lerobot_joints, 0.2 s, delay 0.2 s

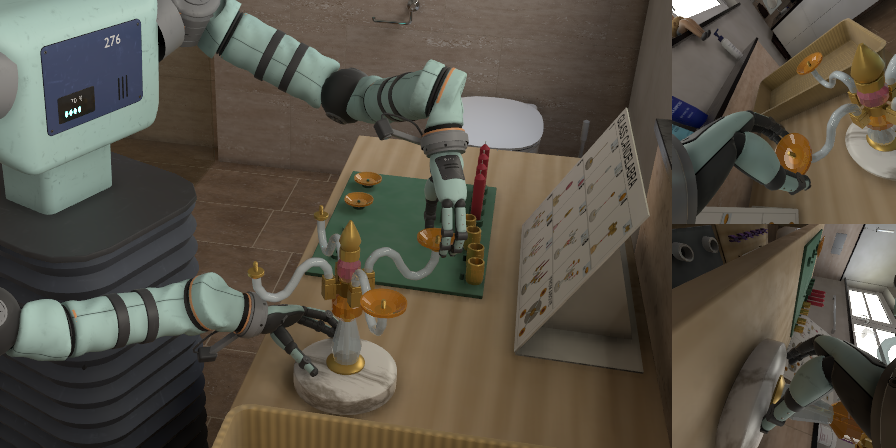R joints 40 29 -68 94 4 -27 -4, 468 35 36, 80 14 -59, -11 99 8, 79, tips 3 -6 103, 13 87 104, 3 85 105. L joints 56 35 -26 83 87 -93 25, 587 141 223, -5 -4 -100, -77 64 1, 54, tips 13 -5 105, 20 -72 105, 6 -71 105. Torso joints 290. Base. Camera 1036 -834 818, -47 74 -48, 84 55 2
{"right_j1.pos": 39.6, "right_j2.pos": 28.9, "right_j3.pos": -68.4, "right_j4.pos": 93.9, "right_j5.pos": 3.7, "right_j6.pos": -26.8, "right_j7.pos": -4.4, "right_grip.pos": 98, "right_thumb_x.pos": 2.5, "right_thumb_y.pos": -5.9, "right_thumb_z.pos": 103.3, "right_index_x.pos": 12.8, "right_index_y.pos": 87.4, "right_index_z.pos": 104.0, "right_middle_x.pos": 2.7, "right_middle_y.pos": 84.7, "right_middle_z.pos": 105.5, "left_j1.pos": 55.6, "left_j2.pos": 34.8, "left_j3.pos": -25.8, "left_j4.pos": 82.5, "left_j5.pos": 86.8, "left_j6.pos": -92.5, "left_j7.pos": 24.7, "left_grip.pos": 67, "left_thumb_x.pos": 12.9, "left_thumb_y.pos": -4.9, "left_thumb_z.pos": 104.7, "left_index_x.pos": 20.0, "left_index_y.pos": -71.8, "left_index_z.pos": 105.3, "left_middle_x.pos": 5.6, "left_middle_y.pos": -71.4, "left_middle_z.pos": 105.4, "t1.pos": 289.9, "forward.pos": 0.0, "left.pos": 0.0, "turn_left.pos": 0.0}

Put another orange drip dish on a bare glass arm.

{"right_j1.pos": 39.7, "right_j2.pos": 28.6, "right_j3.pos": -68.8, "right_j4.pos": 92.8, "right_j5.pos": 3.8, "right_j6.pos": -26.2, "right_j7.pos": -4.5, "right_grip.pos": 97, "right_thumb_x.pos": 12.5, "right_thumb_y.pos": -6.2, "right_thumb_z.pos": 104.5, "right_index_x.pos": 17.8, "right_index_y.pos": 85.5, "right_index_z.pos": 105.1, "right_middle_x.pos": 3.1, "right_middle_y.pos": 84.4, "right_middle_z.pos": 105.4, "left_j1.pos": 55.7, "left_j2.pos": 34.7, "left_j3.pos": -25.8, "left_j4.pos": 82.2, "left_j5.pos": 86.8, "left_j6.pos": -92.5, "left_j7.pos": 24.5, "left_grip.pos": 84, "left_thumb_x.pos": 12.8, "left_thumb_y.pos": 1.2, "left_thumb_z.pos": 104.7, "left_index_x.pos": 20.0, "left_index_y.pos": -79.9, "left_index_z.pos": 105.4, "left_middle_x.pos": 5.6, "left_middle_y.pos": -79.6, "left_middle_z.pos": 105.4, "t1.pos": 289.5, "forward.pos": 0.2, "left.pos": -0.1, "turn_left.pos": 0.0}
